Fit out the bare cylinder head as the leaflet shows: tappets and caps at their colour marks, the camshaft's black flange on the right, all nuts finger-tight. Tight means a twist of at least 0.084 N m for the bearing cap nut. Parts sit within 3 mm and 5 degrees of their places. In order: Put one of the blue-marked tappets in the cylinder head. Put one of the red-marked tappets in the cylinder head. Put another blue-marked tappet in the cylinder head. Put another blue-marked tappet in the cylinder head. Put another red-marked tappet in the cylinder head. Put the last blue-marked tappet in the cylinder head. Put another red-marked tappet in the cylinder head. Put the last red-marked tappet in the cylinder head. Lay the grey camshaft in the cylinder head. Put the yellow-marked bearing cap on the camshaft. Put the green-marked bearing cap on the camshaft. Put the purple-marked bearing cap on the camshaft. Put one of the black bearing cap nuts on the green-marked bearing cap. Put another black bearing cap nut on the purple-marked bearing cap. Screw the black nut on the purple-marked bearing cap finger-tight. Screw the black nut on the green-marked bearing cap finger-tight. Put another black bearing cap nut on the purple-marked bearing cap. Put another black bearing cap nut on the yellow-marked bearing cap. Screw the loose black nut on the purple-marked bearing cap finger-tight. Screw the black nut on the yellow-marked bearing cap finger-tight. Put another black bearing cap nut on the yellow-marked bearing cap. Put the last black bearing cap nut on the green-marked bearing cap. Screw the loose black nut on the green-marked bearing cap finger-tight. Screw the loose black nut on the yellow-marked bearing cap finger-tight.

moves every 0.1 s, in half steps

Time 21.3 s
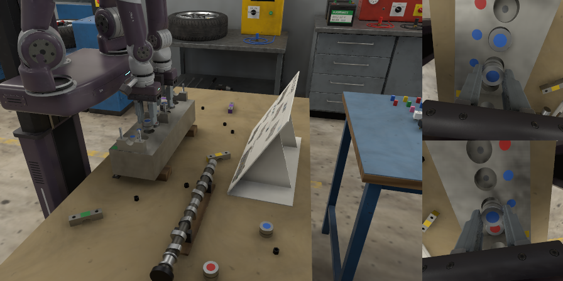C530 R450619489501600500403501524033e433494481 L458620525500600500597500475033e448493531

hold
hold
hold
hold
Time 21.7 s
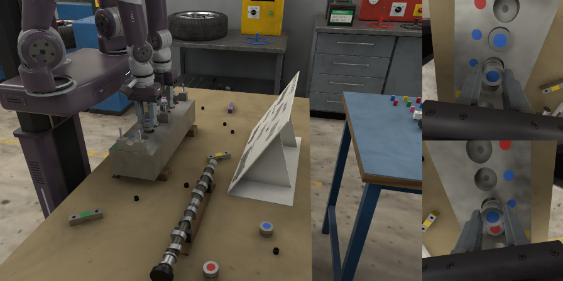C530 R450619489501600500403501524033e434494481 L458620525500600500597500475033e448493531

R501504498 L501504498
R501510498 L503508500e504508498
R501516498 L502514501
R498518499 L499518502
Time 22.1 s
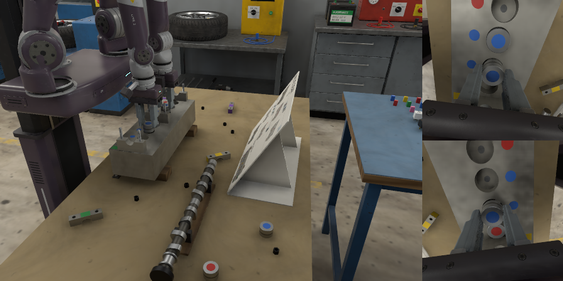C530 R450622489501600500403501524033e435496482 L459622525500600500597500475033e450495531

R498520499 L498522499
R498520499 L498522499
R498512499 L497512500
R497504500
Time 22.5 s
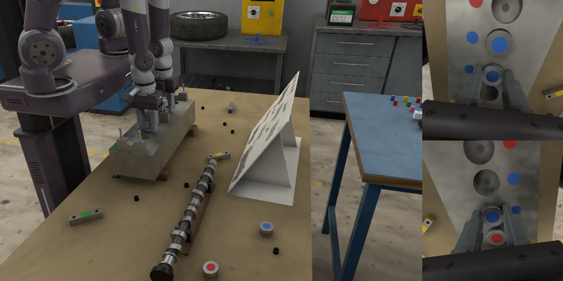C530 R450626489501600500403501524033e438500483 L458626525500600500597500475033e452499529

R497500500
hold
R498500499500502500517 L500500500500500500517
hold
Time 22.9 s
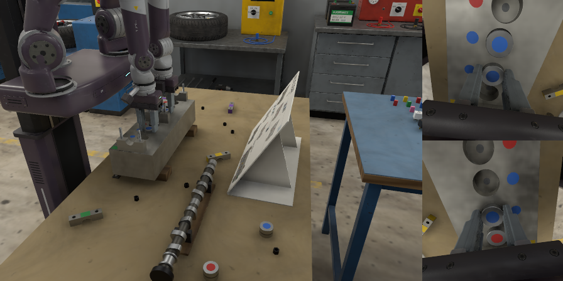C530 R450626489501600500403501524033e438500483 L458626525500600500597500475033e453499529

R498500499500500500500
hold
R499494502 L500494500
R499476502 L508472499
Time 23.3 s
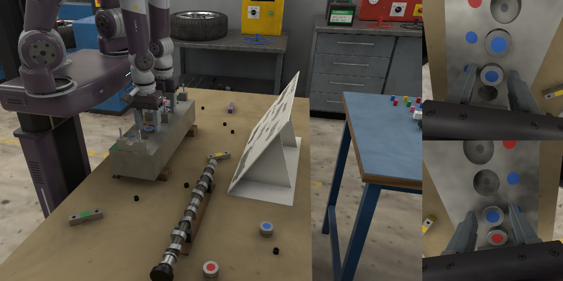C530 R450625489501600500403501525050e438500483 L459626525500600500597500475050e452499529

R498460499 L520452498
R504464495 L524460501
R510480490 L528480507502498501500
R516488487 L530492511
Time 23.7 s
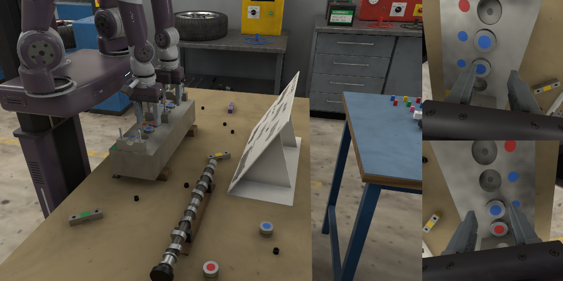C530 R452619487501600501403501525050e434494480 L465618525500600500597500475050e450493533

R518488486 L533492510
R516488487 L531492509498498499500
R518490484 L535492517
R532496472 L553494537501498498500
